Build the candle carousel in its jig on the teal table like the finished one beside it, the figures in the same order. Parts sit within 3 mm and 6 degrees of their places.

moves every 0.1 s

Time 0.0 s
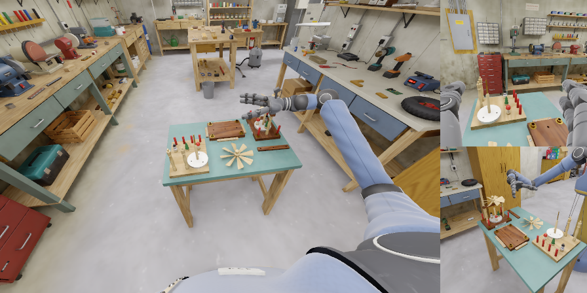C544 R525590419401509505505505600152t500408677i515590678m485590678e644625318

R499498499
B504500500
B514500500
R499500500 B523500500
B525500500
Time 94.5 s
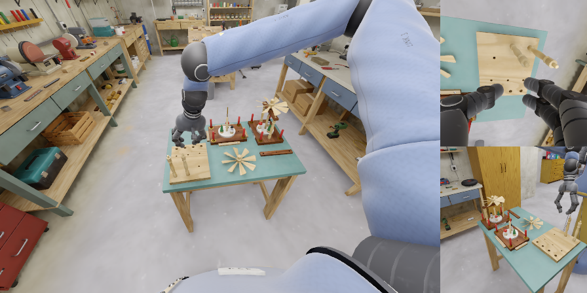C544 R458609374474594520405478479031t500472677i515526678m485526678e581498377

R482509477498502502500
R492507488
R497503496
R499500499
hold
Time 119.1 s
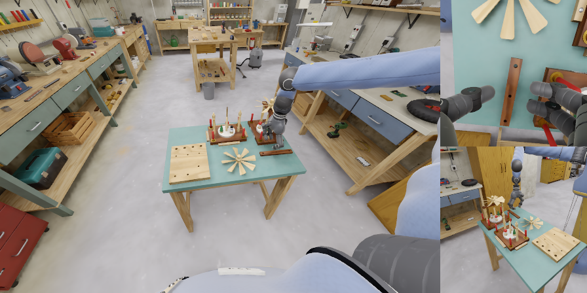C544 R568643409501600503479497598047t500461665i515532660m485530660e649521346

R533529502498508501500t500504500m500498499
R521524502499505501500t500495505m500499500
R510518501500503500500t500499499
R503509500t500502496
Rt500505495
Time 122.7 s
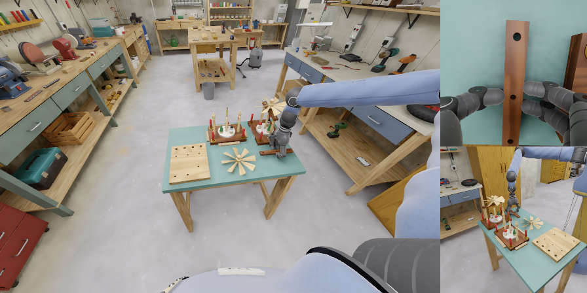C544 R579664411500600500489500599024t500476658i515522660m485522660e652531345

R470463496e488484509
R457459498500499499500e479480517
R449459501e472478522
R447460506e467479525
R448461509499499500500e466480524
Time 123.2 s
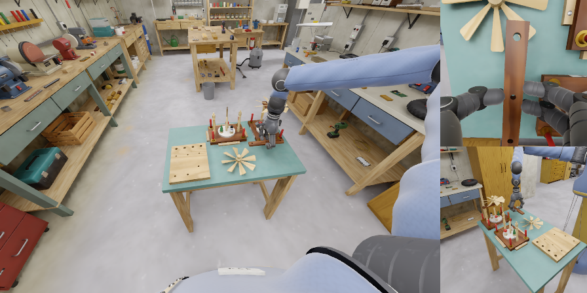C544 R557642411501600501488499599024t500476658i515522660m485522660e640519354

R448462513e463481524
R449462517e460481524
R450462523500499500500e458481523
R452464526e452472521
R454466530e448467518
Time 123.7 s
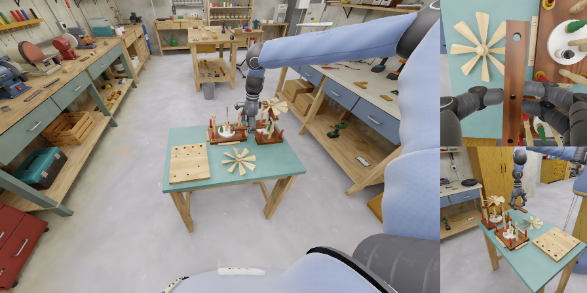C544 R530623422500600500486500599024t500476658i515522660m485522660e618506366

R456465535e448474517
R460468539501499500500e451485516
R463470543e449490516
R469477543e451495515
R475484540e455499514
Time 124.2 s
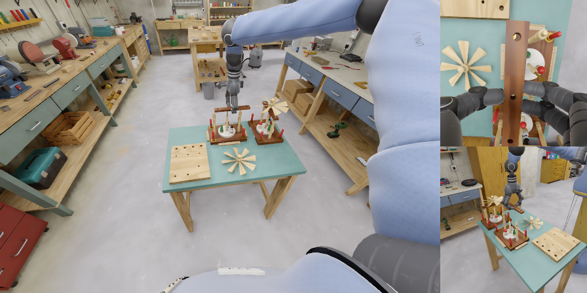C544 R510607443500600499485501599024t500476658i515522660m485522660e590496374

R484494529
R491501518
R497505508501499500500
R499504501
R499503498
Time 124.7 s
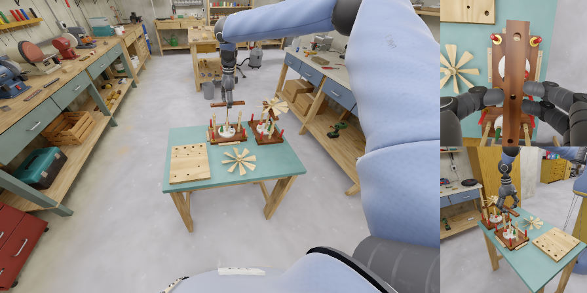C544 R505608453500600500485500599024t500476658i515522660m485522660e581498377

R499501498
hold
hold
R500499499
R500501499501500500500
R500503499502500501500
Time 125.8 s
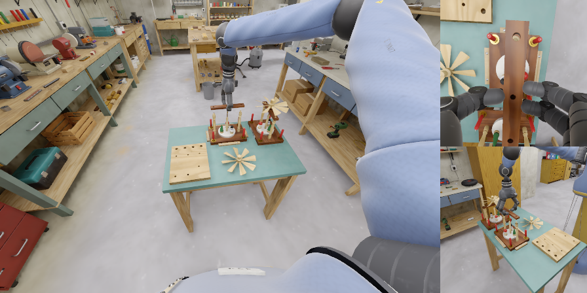C544 R505612453499600502485498599024t500475658i515522660m485522660e582500377

R500504498
R500505498
R499505498
R499504499
R499504499
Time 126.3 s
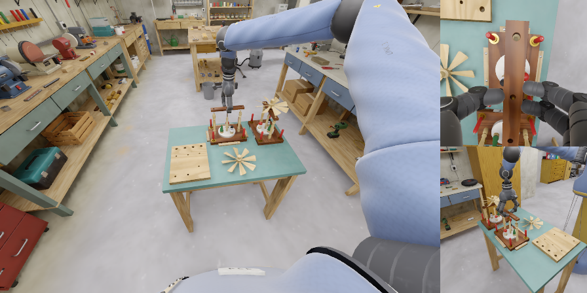C544 R505615453499600502485498599024t500475659i515522660m485522660e583502378

R499504498
R499503498e498503501
R499503499e497503501
R499502499
hold
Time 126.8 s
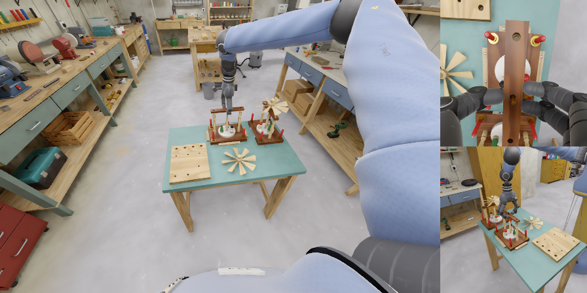C544 R505617453499600502485498599024t500475659i515522660m485522660e582503378

hold
hold
R499499499499501500500
R499500499498501500500
R499502499
R500504499499500499500
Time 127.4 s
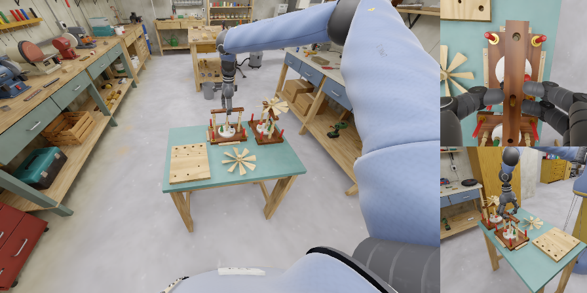C544 R505618453499600500486500599024t500475659i515522660m485522660e581504379

R500504498
R499504498
R499504499
R500504499
R500504499
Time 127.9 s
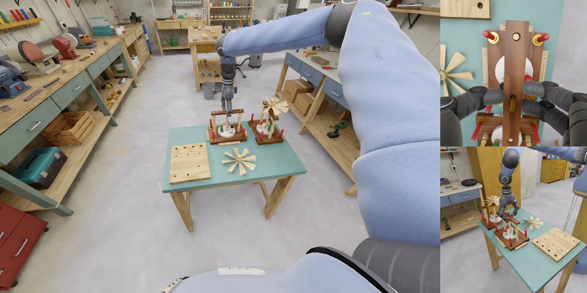C544 R506622453500600499486501599024t500475659i515522660m485522660e581505379

R499504498
hold
R499498499
hold
hold
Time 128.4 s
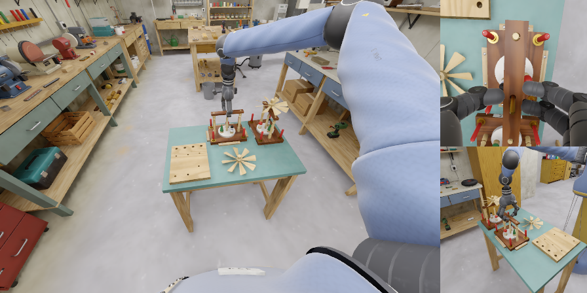C544 R505622453500600499486501599024t500475658i515521660m485522660e581506380

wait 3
Rt500503499i500498499m500498499
Rt500501500i500499500m500499500
Rt500499500i500501500m500501500
Rt500497500i500503500m500503500
Rt500496500i500504500m500504500
hold
Rt500499500i500503500
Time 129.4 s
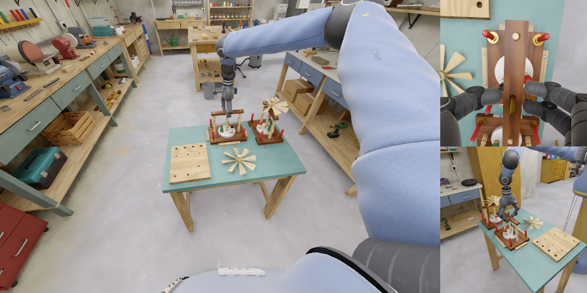C544 R505622453500600499486501599031t500472659i515525660m485526660e581506380

hold
R499491498t500498500i500504500m500503500
R499477499i500503500m500503500
R500464496501498500500t500499500i500501500m500502500
R502459491502494499500e502477492
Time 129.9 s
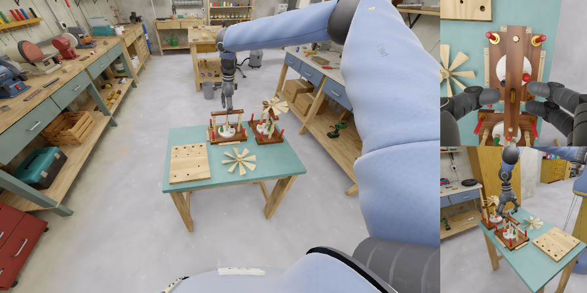C544 R506614453500600500484500599037t500470659i515529660m485529660e582502378

R504465480502490497500e507475489
R508482466503486496500e517482489
R511502458504483496500e526491489
R512515457504482496500e527498491
R511521460504481496500e523502493
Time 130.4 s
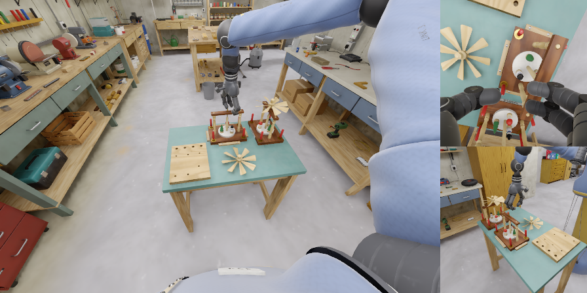C544 R511609436505600508459495591036t500470659i515528660m485529660e593492372

R509525462504481496500e522504494
R508527463505480497500
R509527464506480498500
R510528465506480498500
R510530466505481498500e522514496
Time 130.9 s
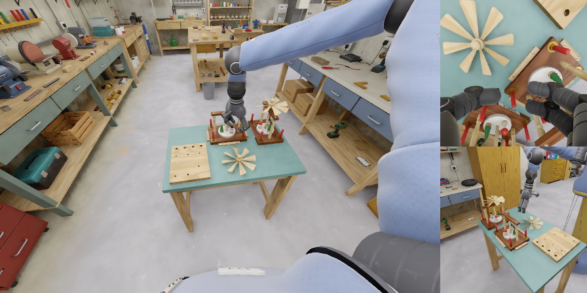C544 R516624418505598521428489569036t500470659i515528660m485529660e605496368

R508532466505481499500e526524497
R508533466505482500500e534537497
R509532468505484500500e531537497
R509531471504487500500e523529497
R506526476503490501500e518522496
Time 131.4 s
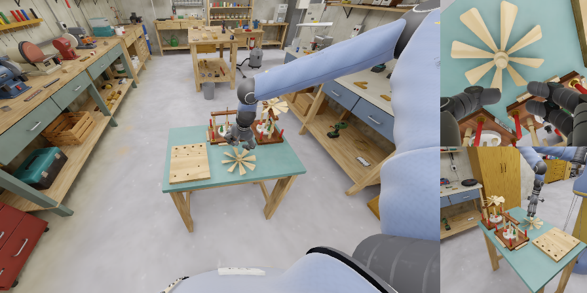C544 R521642401498595531411485542036t500470659i515528660m485529660e617510367

R503519484502494501500
R502511491501497500500
R501505495
R500500498500499500500
hold
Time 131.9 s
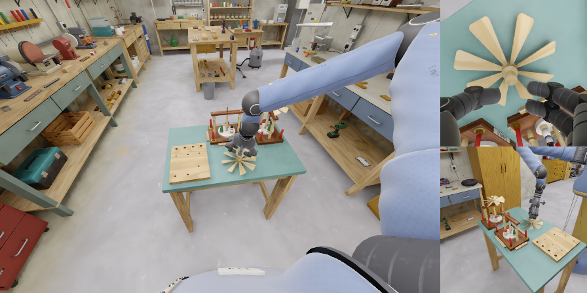C544 R522648397496594533408483536036t500470659i515528660m485529660e620515367

R499498499
R499503499
R499513500
R500519500t500502500m500499500e503523503
R500518499t500504499i500498499m500498499e502523503
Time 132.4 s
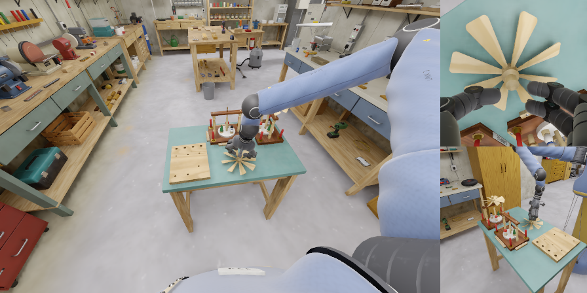C544 R522653397496595532408484536036t500470659i515528660m485529660e620519368

R500513499501501500500t500501500i500499500m500499500
R499506499t500501499m500499499
Rt500503499i500498499m500498499
Rt500505498i500496499m500496499
R499499499t500501501i500498501m500498501
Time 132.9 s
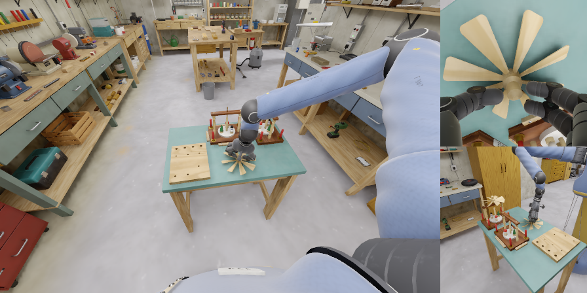C544 R522657397496594533408483536029t500475657i515526659m485526659e620523369

Rt500507501i500491501m500491501
Rt500498501i500500501m500500501
Rt500500501i500498500m500498500
Rt500502500i500495500m500495500
Ri500495500m500495500
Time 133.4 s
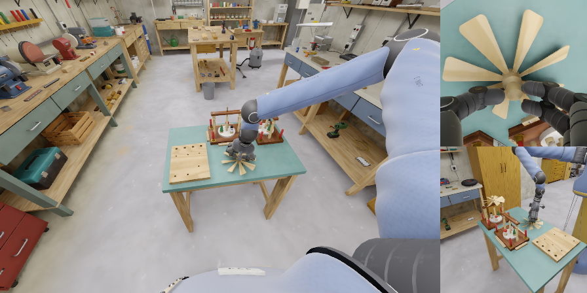C544 R522657397496594533408483536023t500476659i515522660m485522660e620523369

Rt500504500i500495500m500495500
Rt500501500i500499500m500499500
Rt500501499i500498499m500499499
Rt500503498i500497498m500498499
Rt500504497i500496497m500497498
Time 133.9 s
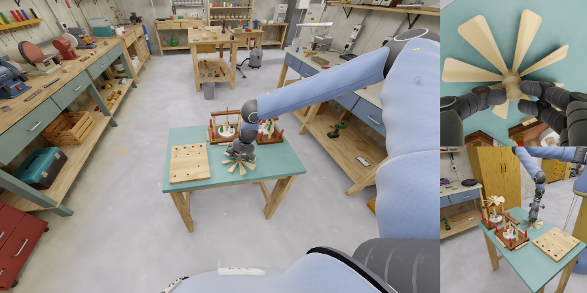C544 R522657397496594533408483536015t500480658i515518660m485517659e620523369

Ri500496498
Rt500504499i500495499m500497499
Ri500495499
Rm500498500
R499497499t500504498i500494498m500498500
R499491499
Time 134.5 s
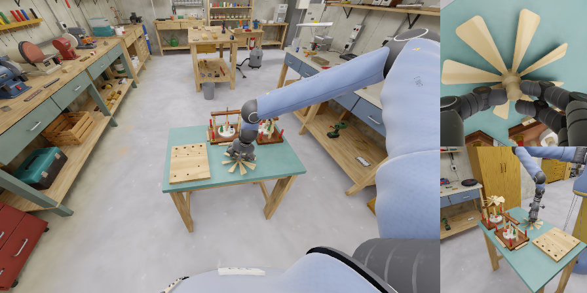C544 R522657397496594533408483536011t500481658i515517660m485513658e620523369

R499483499
R499467500t500503499i500495498
R498452501m500501501e508472489
R497442505t500502500i500496499e506465487
R496436510t500501500m500502501e505465486
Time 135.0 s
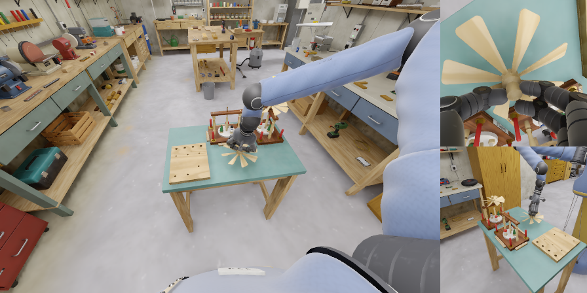C544 R522638399496594534408483536011t500481658i515517660m485512659e622511365

R494435517i500497499e502467487
R492437524m500502501e499470489
R490444532e494474493
R488448540t500501500e489477497
R486456547e483483503
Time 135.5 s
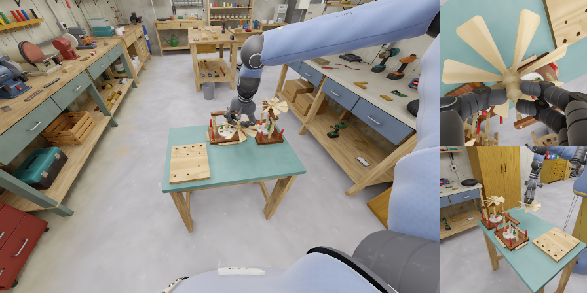C544 R518607414496594533408483536013t500481659i515517661m485514660e620494360

R484465552e478489508
R483476557500500500500t500501499e472495513
R483485559e469500516
R484495555e469505517
R485501550e470508517
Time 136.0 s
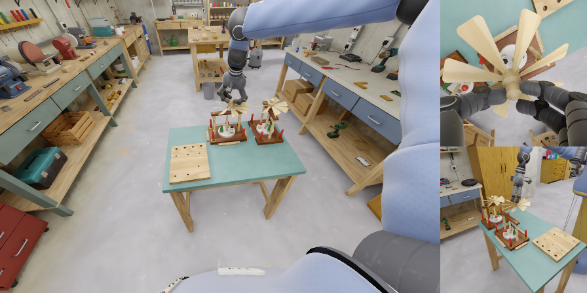C544 R509595444496595531408484536013t500480659i515517661m485515660e605491366

R490505536t500502499
R494507522
R497506510
R498505502
R499503498
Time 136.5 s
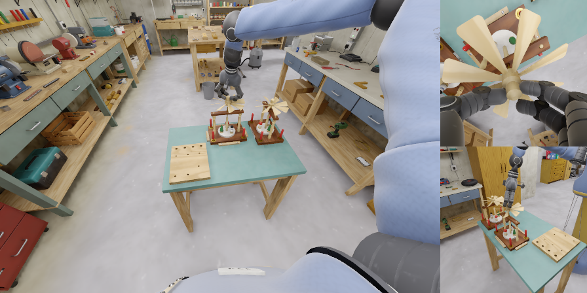C544 R506599455496595532408484536013t500480659i515517661m485515660e598494370

R499501498
R499500498
hold
hold
hold
hold
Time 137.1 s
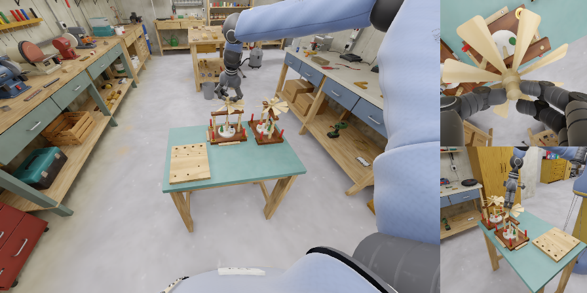C544 R506600455496594533408483536013t500480659i515517661m485515660e598494370

hold
R500498499
hold
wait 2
R499499498500501500500t500503498i500496498m500499499
R499501499500503500500t500505497i500494497m500497498
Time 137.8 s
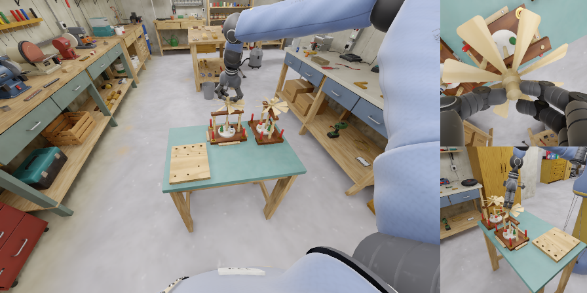C544 R506600455496594533409483537013t500480659i515517661m485514660e599494370

R499503499500503499500t500506497
R499504499i500493497m500497499
R499504498
R499504498
R499504498501500500500
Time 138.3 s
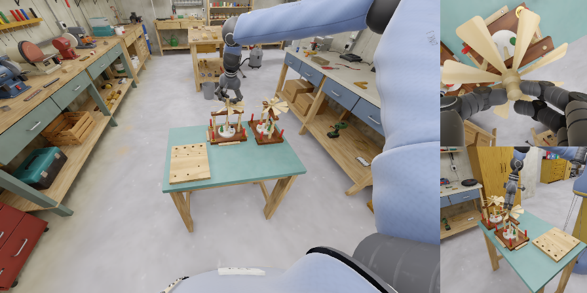C544 R506603455497595533409484539010t500482658i515517660m485511658e597496371

R499504498
R500504498501500501500
R500504499501500501500
R500504499
R499504499e497502502
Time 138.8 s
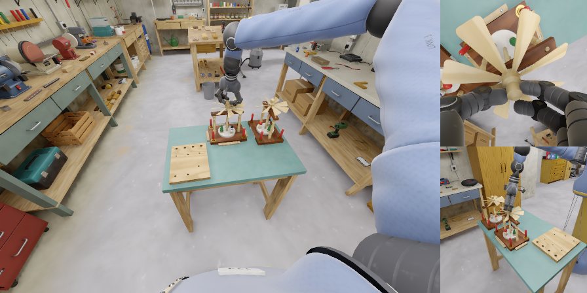C544 R506606455497594534410483539010t500482658i515517660m485511658e599498372

R499502499e498501501
hold
hold
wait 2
R499499498
Rt500502499i500496498
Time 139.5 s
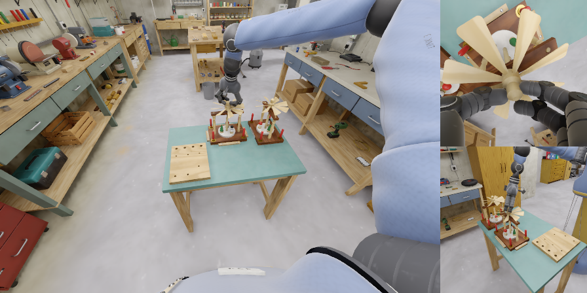C544 R506607455496594534410483539010t500482658i515517660m485511658e598497372

Rt500501500i500499500
R499499499t500499500i500501500m500501500
Rt500497500i500503500m500503500
Rt500496500i500503500m500504500
Rm500504500
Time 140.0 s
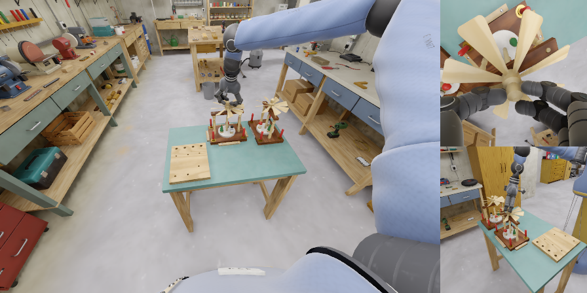C544 R506607455497594534410483539016t500479658i515520661m485514658e598497372

Rt500499500m500505501
Ri500500499m500505501
R499495499t500495500i500505499m500510501
R500490499t500490501i500510499m500513501
R500482498t500494500i500506500m500508501
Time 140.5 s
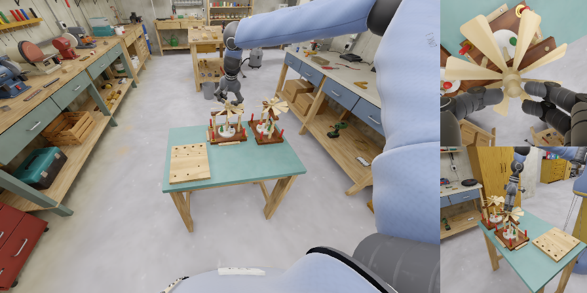C544 R507604455497594534410483539032t500472659i515526660m485526659e599497371

R500474496t500491502i500509500m500510501
R500469490t500494501
R503469481e508485490
R505474471t500498499e513485488
R507479463e518489487
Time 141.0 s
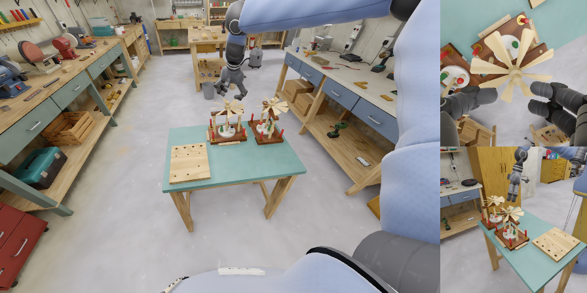C544 R508590446496594535410482539045t500465659i515533660m485533660e603489366

R508485458e520493487
R508491459e519496488
R506494464
R504497472
R502498482
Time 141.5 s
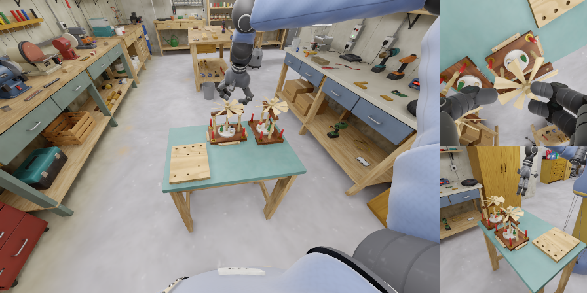C544 R512587428496594535410482539045t500465659i515533660m485533660e613486360

R501499491
hold
R499499499
hold
hold
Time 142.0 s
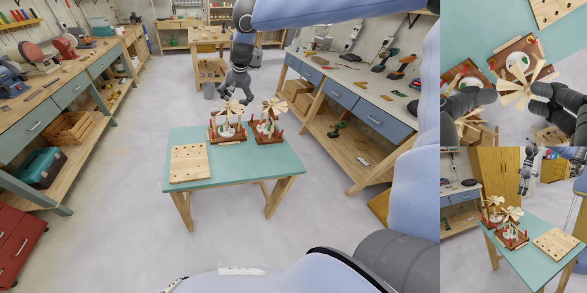C544 R513587427497594534410483539045t500465659i515533660m485533660e614486359

hold
hold
hold
hold
hold
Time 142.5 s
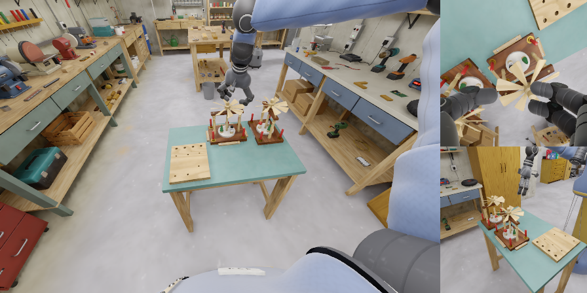C544 R513587427497594534410483539045t500465659i515533660m485533660e614486359

done
